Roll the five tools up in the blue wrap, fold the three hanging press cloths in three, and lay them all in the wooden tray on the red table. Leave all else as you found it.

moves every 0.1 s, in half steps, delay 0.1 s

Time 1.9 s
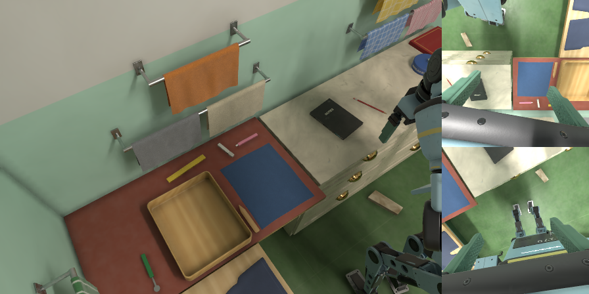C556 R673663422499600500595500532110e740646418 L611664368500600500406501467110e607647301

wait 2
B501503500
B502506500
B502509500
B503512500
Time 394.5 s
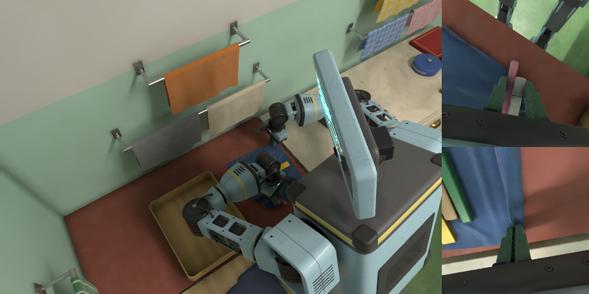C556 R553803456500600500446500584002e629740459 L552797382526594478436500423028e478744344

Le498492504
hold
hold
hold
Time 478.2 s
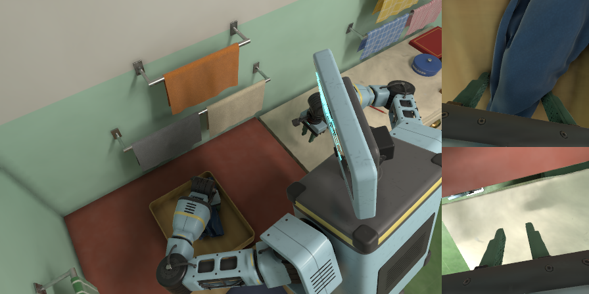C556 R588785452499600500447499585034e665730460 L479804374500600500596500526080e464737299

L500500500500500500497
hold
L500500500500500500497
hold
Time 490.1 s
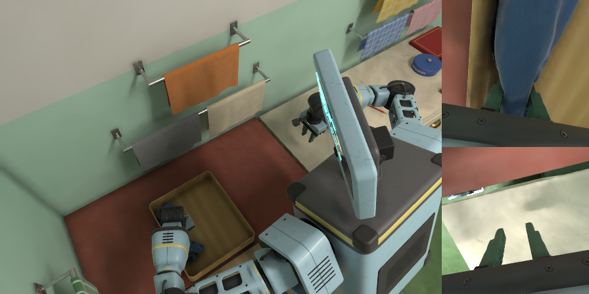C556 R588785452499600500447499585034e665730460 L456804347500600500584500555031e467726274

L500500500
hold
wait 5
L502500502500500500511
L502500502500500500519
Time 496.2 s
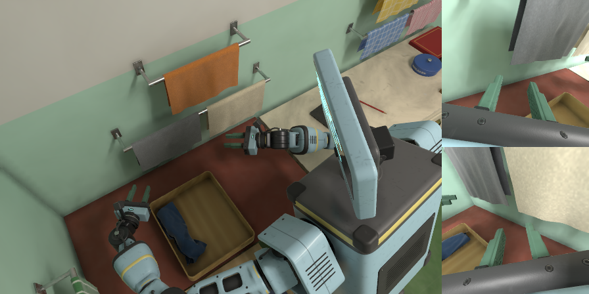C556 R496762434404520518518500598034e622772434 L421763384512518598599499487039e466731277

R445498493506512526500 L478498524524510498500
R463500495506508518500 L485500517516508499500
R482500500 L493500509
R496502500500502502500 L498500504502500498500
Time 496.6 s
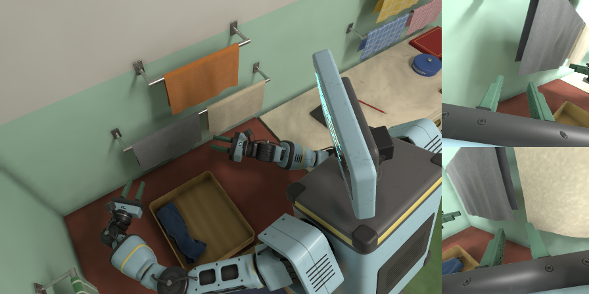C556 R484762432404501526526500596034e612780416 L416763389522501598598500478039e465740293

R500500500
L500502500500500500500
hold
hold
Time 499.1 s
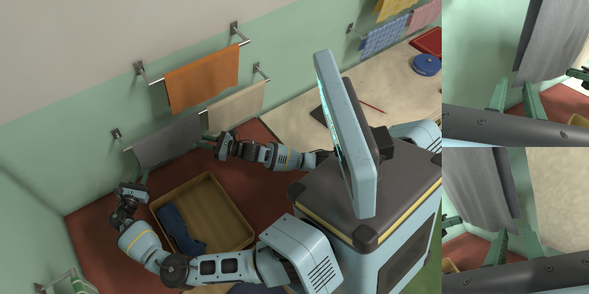C556 R470763435404500528528500596019e599775412 L421763403522501598598500478018e466742301

R500500496 L504500500
R500500496
hold
hold
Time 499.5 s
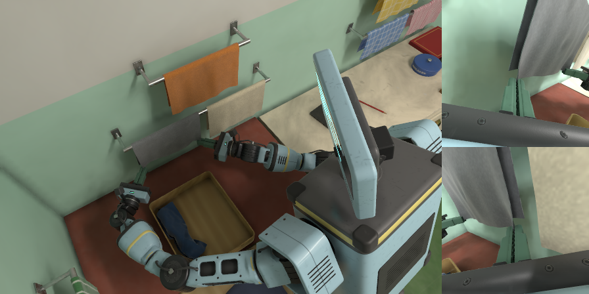C556 R470763434404500528528500596002e598776411 L421763403522501598598500478002e466742300

hold
hold
hold
hold
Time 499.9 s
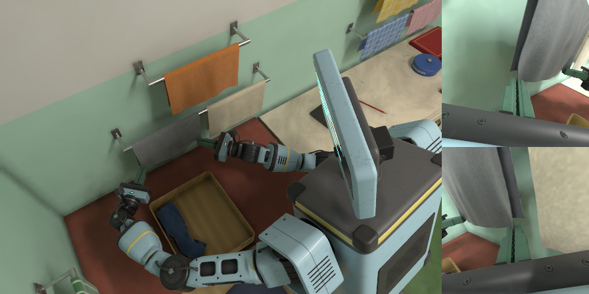C556 R470763434404500528528500596002e598776411 L421763403522501598598500478002e466742300

hold
hold
hold
hold
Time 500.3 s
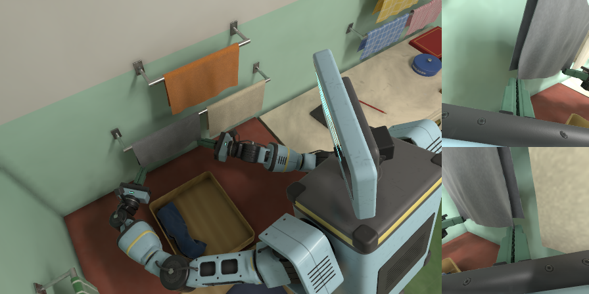C556 R470763434404500528528500596002e598776411 L421763403522501598598500478002e466742300

hold
hold
hold
hold
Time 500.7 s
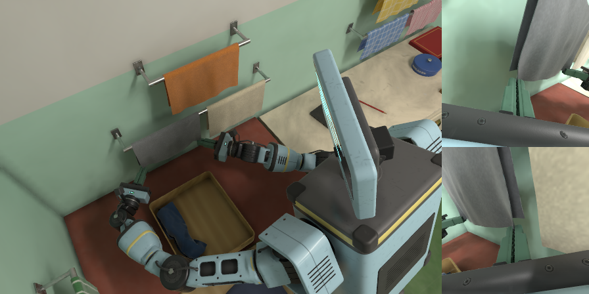C556 R470763434404500528528500596002e598776411 L421763403522501598598500478002e466742300

hold
R500498496 L502498498
R509490485500496500500 L509492485
R521482470500490500500 L519482468500498500500
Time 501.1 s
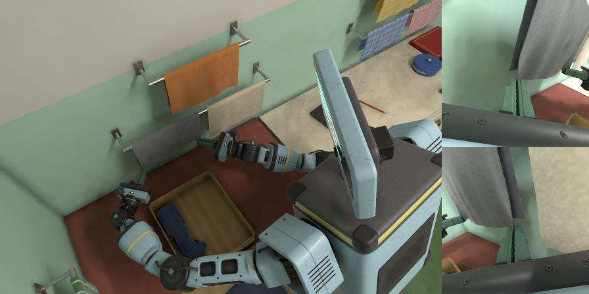C556 R470762433404500528528501596002e599776411 L422763403522501598598500478002e466742298

R532470457500484500500 L530468453498496500500e501468416
R538460447500482502500 L537458445498496502500e504454405
R536456449502482500500 L535454445498496502500
R530454457502482500500 L532452451496496500500
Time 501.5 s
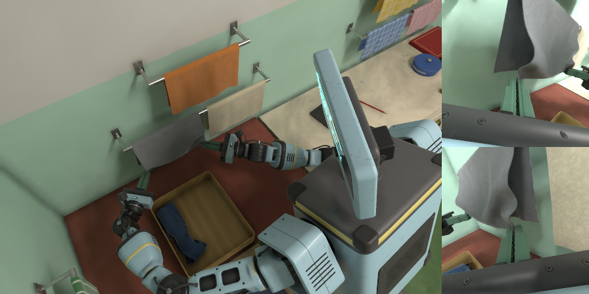C556 R477756425402500518518501598002e605776418 L427756394519502598598500481002e466736283

R525444468500482500500 L529444461496496500500
R522440476500484498500e505460562 L529442467494494501500
R518436478502486498500e499450562 L526434472492492501500
R516432481502486498500e497446558 L524430474490492501500
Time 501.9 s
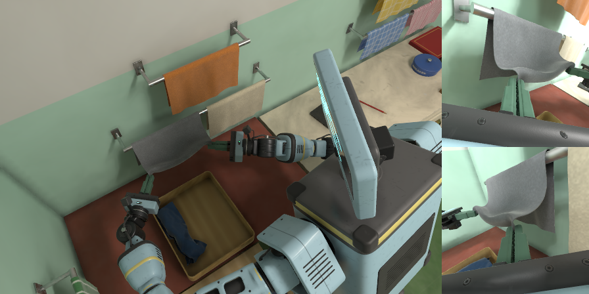C556 R483743417400501505505500600002e608767433 L435743383514506599599500486002e470720265

R517426485500486496500 L522426478490492501500
R517424486500486496500 L524424480490492501500
R517420488500486496500 L524422480488490501500
R517420488501488494500 L522422480488490501500
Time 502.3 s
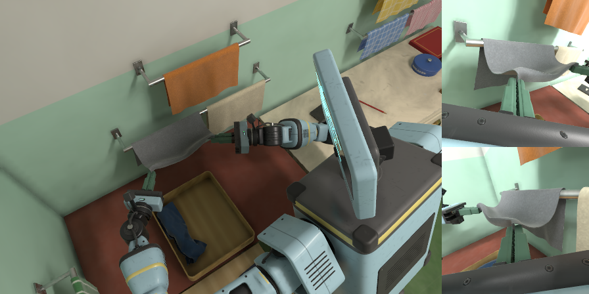C556 R486729414400503496496500600002e607758441 L439728379508513599600500492002e473711258

R515422491501490494500 L525420482488490501500
R513424491499490494500 L525422482486488499500
R515424493499490494500 L527426482486488499500
R516426495501492494500e496422528 L528428479488488499500e534430481
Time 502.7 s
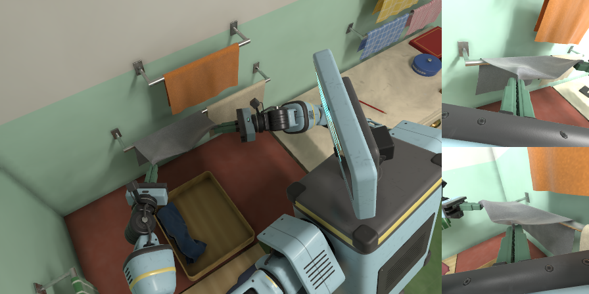C556 R490709411401508487487500599002e605738451 L445709374498524597600500502002e481695250

R516428495501494494500 L530428479488488499500
R516430495501494492500 L530428479488488499500
R516430495501494492500 L532430481486488497500
R516430497503494492500 L534430481486486497500
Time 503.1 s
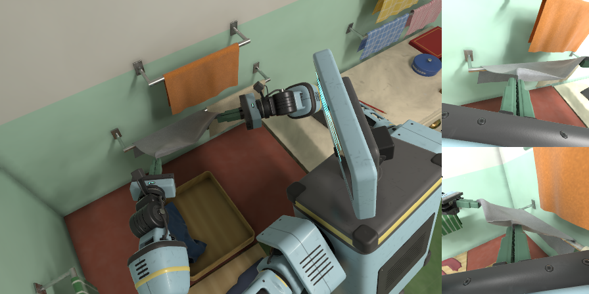C556 R494693410402513483482500598002e604722455 L451693369489533594599500511002e492676248

R514430499503494492500 L537430483486486497500
R516430499501494490500 L537430483486486495500
R516430499501494490500 L537430483486484495500
R514430499503496490500 L539430483486484495500e565444510
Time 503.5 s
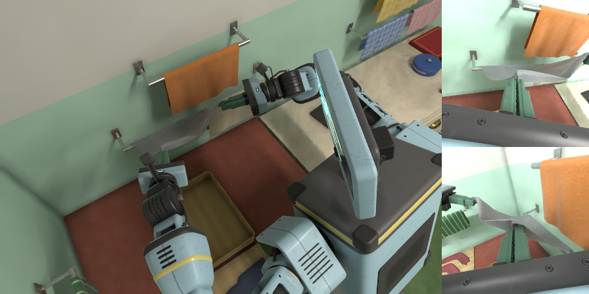C556 R497679410404519479479500598002e603711456 L458679365481543588598500521002e504662248

R514432499503496488500 L539432483484484495500e547466508
R512434499503496488500 L537434483484484495500e531476507
R508450501503498492500 L529448487488486497500e519484508
R506464501503500494500 L519464492492490499500e508490505
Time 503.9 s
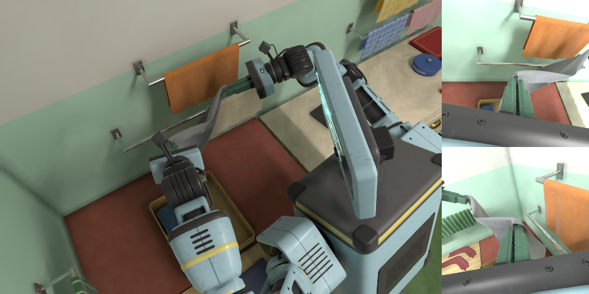C556 R500662409407529476475500597002e602694453 L467662361471555579594500534002e516651251

R502484502 L510484497
R500494500500500500500
hold
R500500500
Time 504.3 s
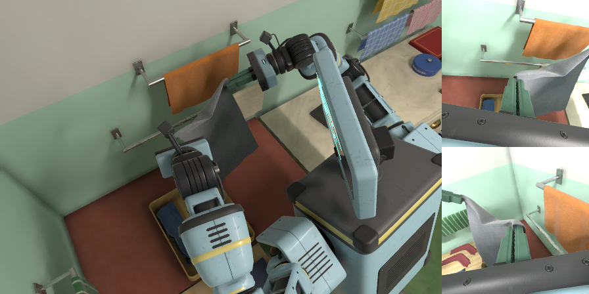C556 R501659410408531477476500597002e602692453 L469659360469557576593500537002e516651251

hold
hold
hold
hold
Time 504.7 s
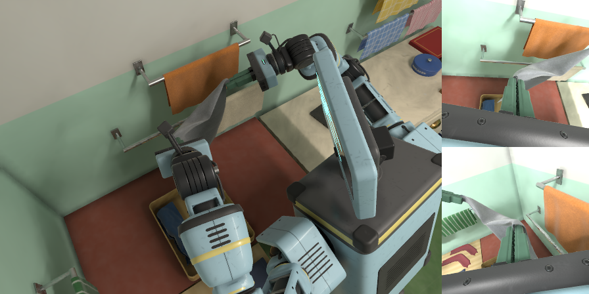C556 R501659410408531477476500597002e602692453 L469659360469557576593500537002e516651251

hold
hold
hold
hold
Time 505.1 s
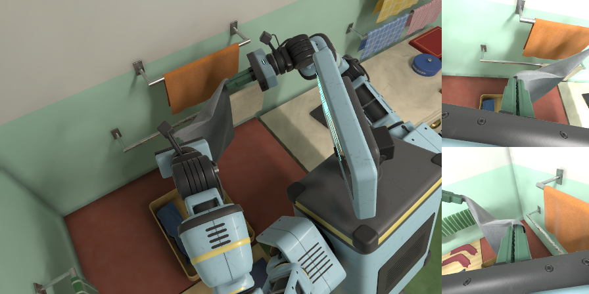C556 R501659410408531477476500597002e602692453 L469659360469557576593500537002e516651251

hold
hold
hold
hold
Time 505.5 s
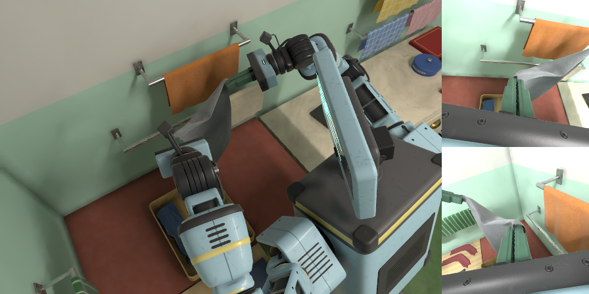C556 R501659410408531477476500597002e602692453 L469659360469557576593500537002e516651251

hold
hold
hold
hold
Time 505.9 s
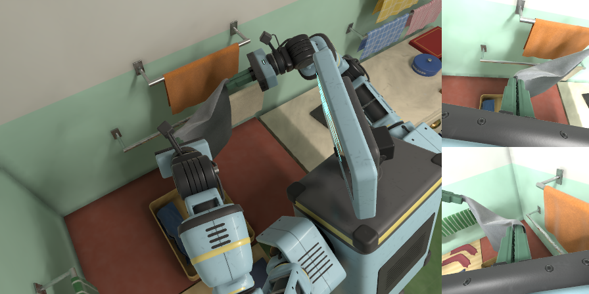C556 R501659410408531477476500597002e602692453 L469659360469557576593500537002e516651251

hold
hold
hold
hold
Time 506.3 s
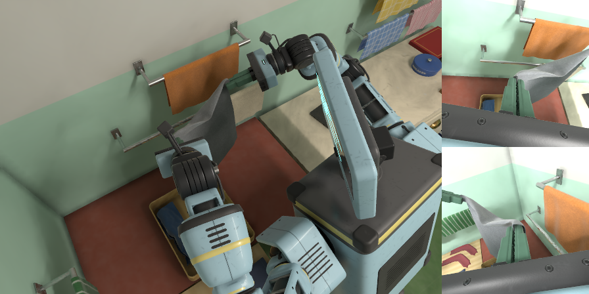C556 R501659410408531477476500597002e602692453 L469659360469557576593500537002e516651251

hold
hold
hold
hold
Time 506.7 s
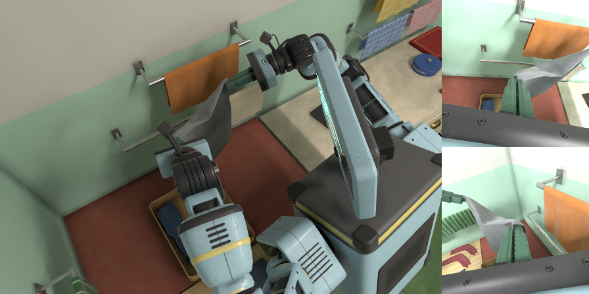C556 R501659410408531477476500597002e602692453 L469659360469557576593500537002e516651251

hold
hold
hold
hold
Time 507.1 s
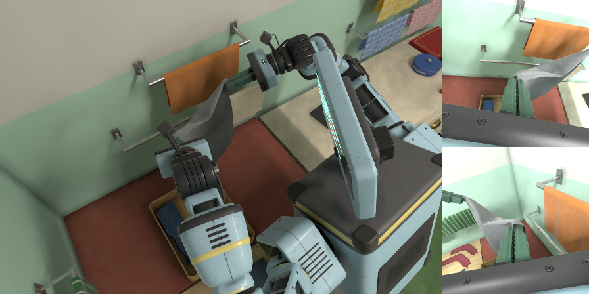C556 R501659410408531477476500597002e602692453 L469659360469557576593500537002e516651251

hold
hold
hold
hold
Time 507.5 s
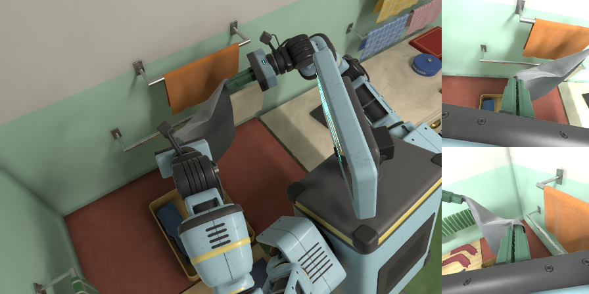C556 R501659410408531477476500597002e602692453 L469659360469557576593500537002e516651251

hold
hold
hold
hold
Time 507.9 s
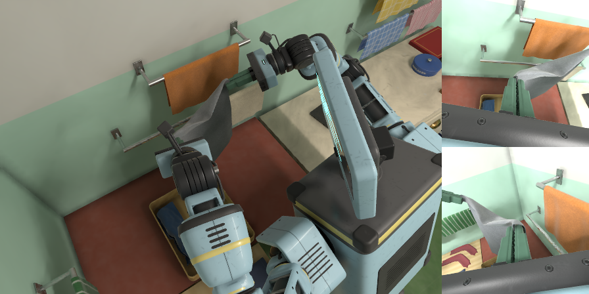C556 R501659410408531477476500597002e602692453 L469659360469557576593500537002e516651251

hold
hold
hold
hold
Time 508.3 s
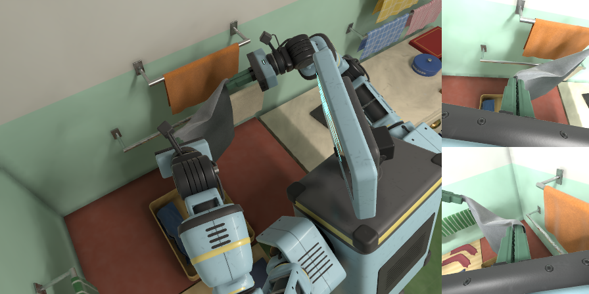C556 R501659410408531477476500597002e602692453 L469659360469557576593500537002e516651251

hold
hold
hold
hold
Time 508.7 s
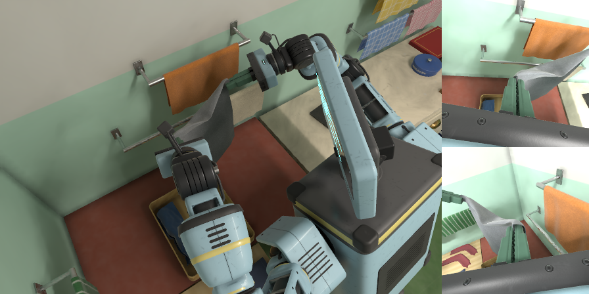C556 R501659410408531477476500597002e602692453 L469659360469557576593500537002e516651251

hold
hold
hold
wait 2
L500500498e480514496
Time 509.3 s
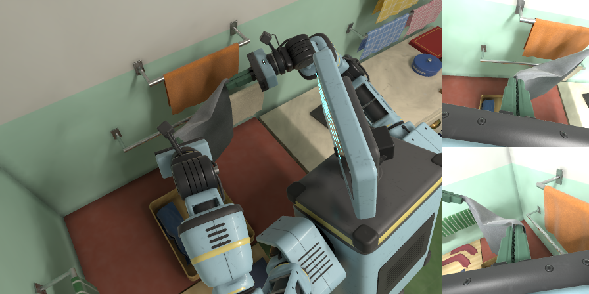C556 R501659410408531477476500597002e602692453 L469659360469557576593500537002e516651251

Le457528494
Le449534496
Le448534500
Le448534502
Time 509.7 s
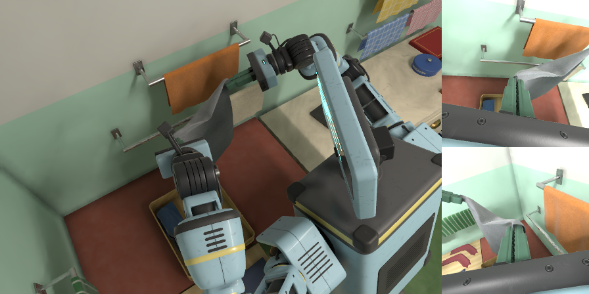C556 R501659410408531477476500597002e602692453 L469659360469557576593500537002e506658250

Le448534506
Le462526507
hold
hold
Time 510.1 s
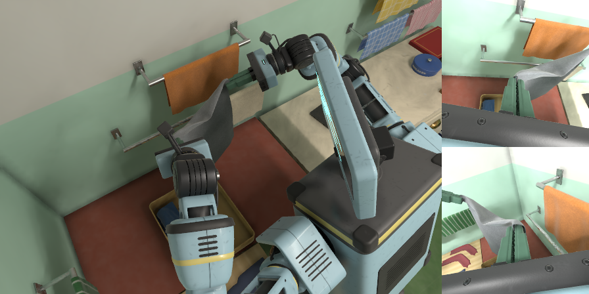C556 R501659410408531477476500597002e602692453 L468659360469557576593500537002e498663251

hold
hold
hold
R495518494500500498500 L497518488501502492500
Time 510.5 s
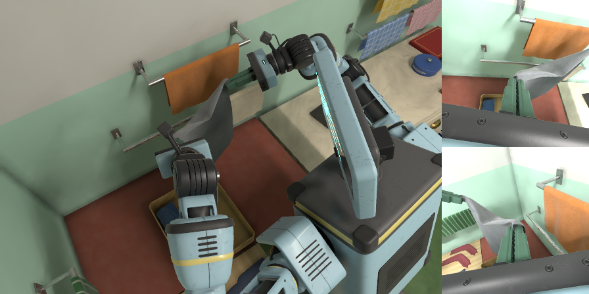C556 R501659410408531477476500597002e602692453 L469659360469557576593500537002e498663251

R491536491500500496500 L494536478505504484500
R487554485501498494500e500516504 L491554471506506477500
R487564485501498494500e496520502 L493564468506508473500
R491562489501500494500 L498562474506510471500
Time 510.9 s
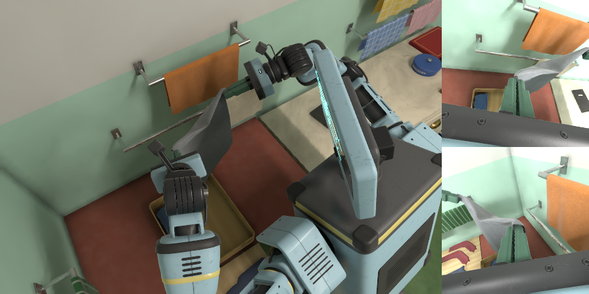C556 R498670407409534477475500597002e601696453 L468670354482557580593484532002e490680247

R495556492501500494500 L500556480504510474500
R498552496501500492500 L501552486502508476500e480564498
R498550496501500492500 L503552490500508474500e505532486
R500546498503500492500 L505548492500510474500
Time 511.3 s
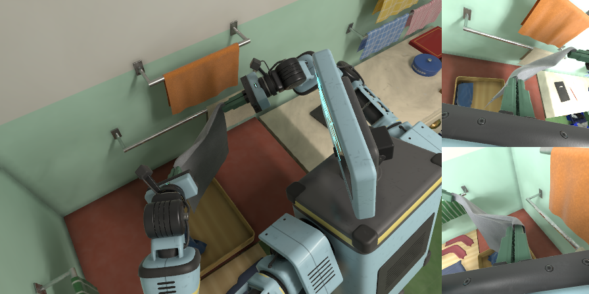C556 R497681406411539477476500597002e601700454 L468681352498557582591467525002e485694246

R500540498503500492500 L503542494498510476500
R502538502501500492500 L504536500496508476500
R507536507501500492500 L509534507496508476500
R514532517501500494500 L515532515494510476500
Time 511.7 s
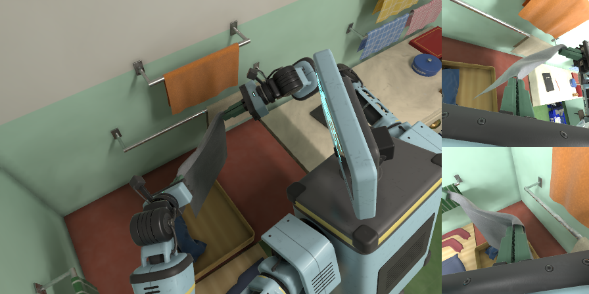C556 R498690406413545478476500597002e601703454 L469690351514557581585451520002e486696244

R520530522501500494500 L524530518492512475500
R526528528501500492500 L530530523488512475500
R531526531501502492500 L533528529486512475500
R533524537501502492500 L537524537486512475500
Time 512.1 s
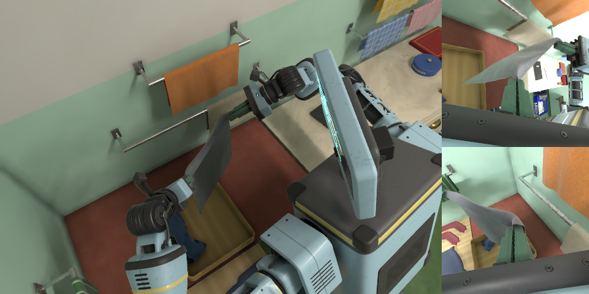C556 R503696411416549479476500597002e605706457 L475696356532559574576437517002e481699249

R538522543503502492500e544504518 L542522541484512477500
R544518548503502492500e550502520 L546518546482512477500e443566601
R549512552501502492500e554504517 L548512550480514476500e447554609
R542508547501500494500e545504514 L544508546480512480500
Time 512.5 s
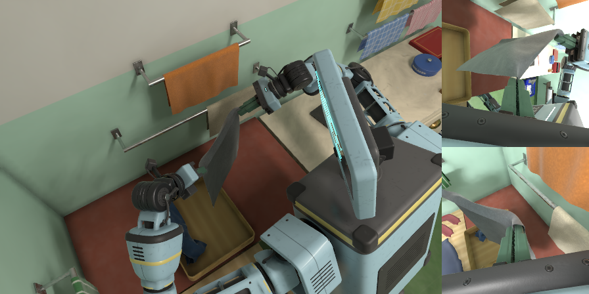C556 R512701421418555482478500598002e615708461 L485701365550560562565427519002e468712266

R531504535501500494500 L533506535485508487500
R518502521 L518502521493506493500
L506500505
L500500500500500498500
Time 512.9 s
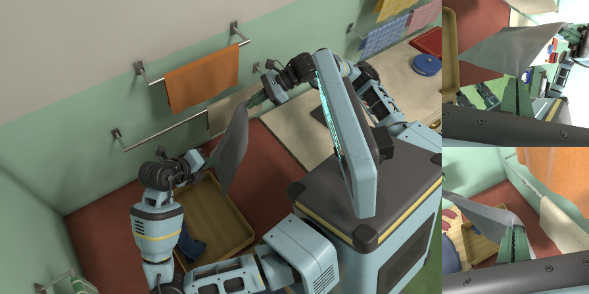C556 R518702427420558482479500598002e623708463 L491702372559561553560423522002e462718283

R500500500 L500500498
hold
hold
hold
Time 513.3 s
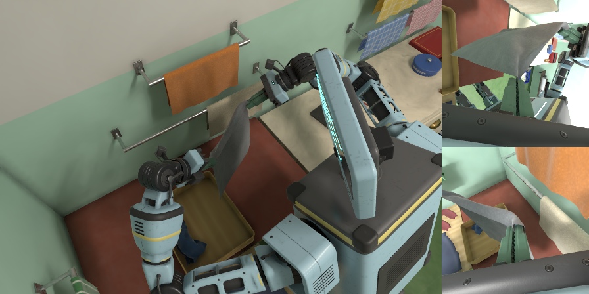C556 R518702427420558482479500598002e623708463 L491702372559561553559423523002e462718283

hold
B500500501
B500500510
B500500526
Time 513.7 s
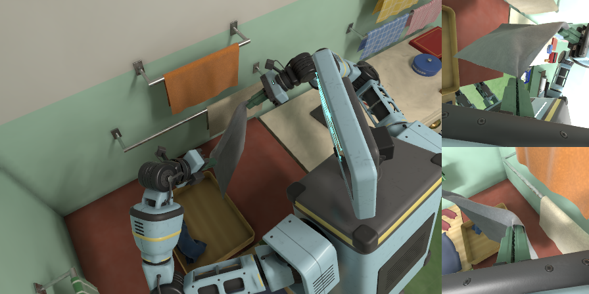C556 R517702427420558482478500598002e623708463 L491702372559561554559423523002e462718283

B500500543
B500500555
B500500561
L500500500 B500500562
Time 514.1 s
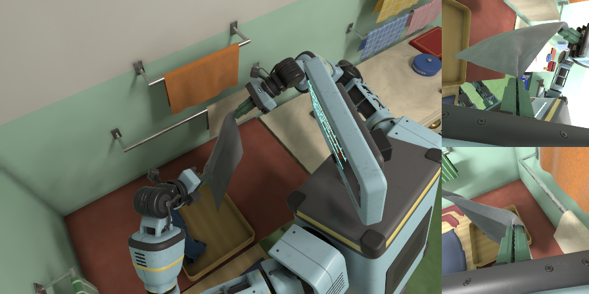C556 R503702412424558469463500593002e600708465 L486702353549561563555423532002e473718260

B500500557
B500500546
B500500529
B500500512
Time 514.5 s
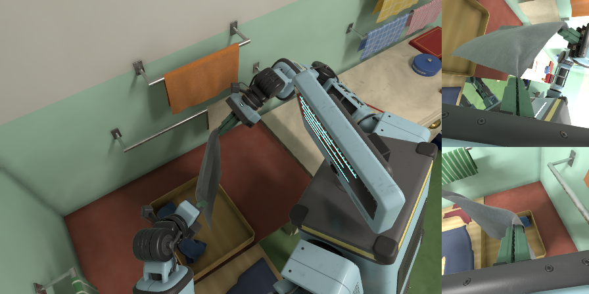C556 R493702398429558459450500587002e584708464 L484702337540561569550423539002e483718245

L500500502498500500500
hold
hold
hold
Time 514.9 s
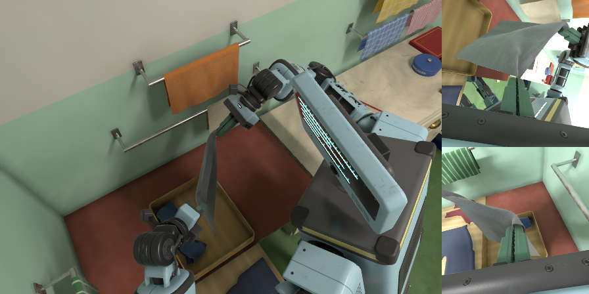C556 R493702397429558459450500586002e581708464 L484702337539561569549423540002e484718243

hold
hold
hold
hold
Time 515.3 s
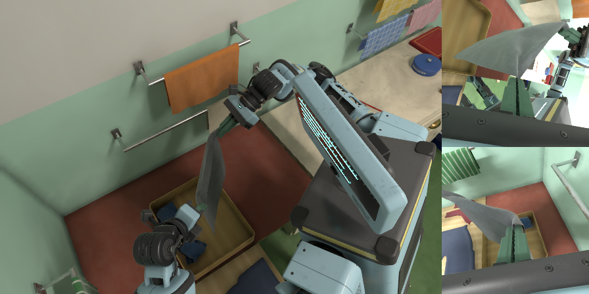C556 R493702397429558459450500586002e581708464 L484702336539561569549423540002e484718243

hold
hold
hold
hold
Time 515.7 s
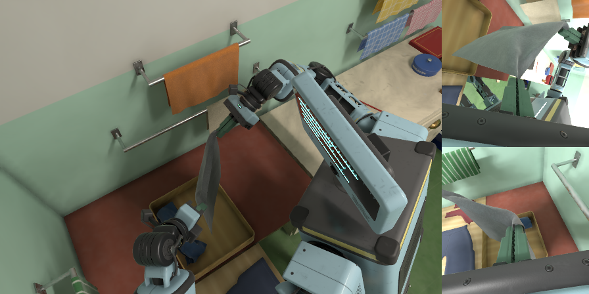C556 R493702397429558459450500586002e581708464 L484702336539561569549423540002e484718243

hold
hold
hold
hold
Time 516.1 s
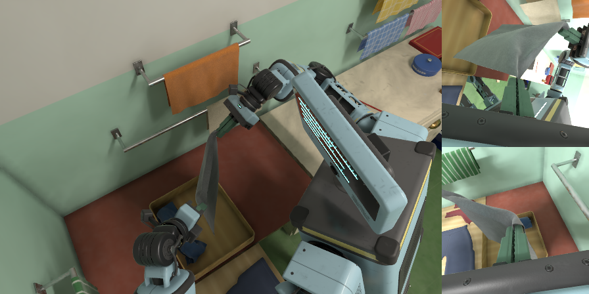C556 R493702397429558459450500586002e581708464 L484702336539561569549423540002e484718243

hold
hold
hold
hold
